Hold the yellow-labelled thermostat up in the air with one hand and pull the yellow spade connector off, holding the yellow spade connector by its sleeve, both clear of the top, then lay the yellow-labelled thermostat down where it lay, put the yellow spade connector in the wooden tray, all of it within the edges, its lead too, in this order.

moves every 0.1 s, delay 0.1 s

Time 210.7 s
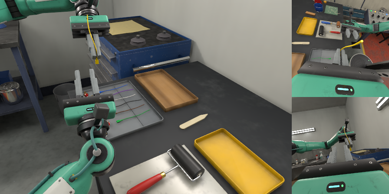C535 R460561360474452584594506533023e412607247 L464562386526564428407496463004e365538462

R504496480 L526521534518497505500e522466492
R503497484 L526521533518497504500
R502497490 L526520533518496504500
R500498494 L526520533518496504500
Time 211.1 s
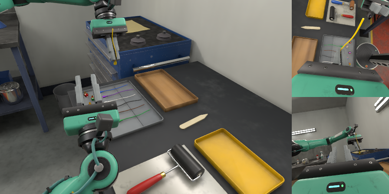C535 R463560352474452584594506533023e413607241 L475572402523583448409498458004e374524459

R499499496 L526520533518496504500
L527520533518496504500
R499499499 L527521533518497505500
L526521533518497505500
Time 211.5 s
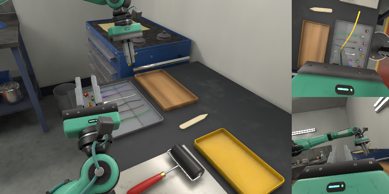C535 R463560350474452584594505533023e413607240 L486581418517595473412502452004e387511452

L526522533518497504500
L525522534518497504500
L525522534518496504500
L525523534517496504500
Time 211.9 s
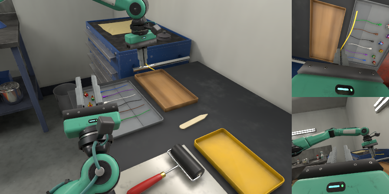C535 R463560350474452584594505533023e413607240 L497591433509600499414507450004e404505441

L522523530516497503500
L518522525513498502500
L512515518509499502500
L506509511506499501500
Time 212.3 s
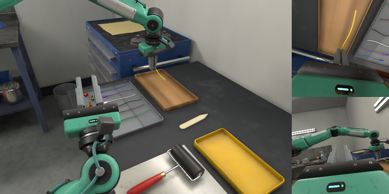C535 R463560350474452584594506533023e413607240 L507602448501597523415513448004e422511428

L502503504
L499500501
hold
hold
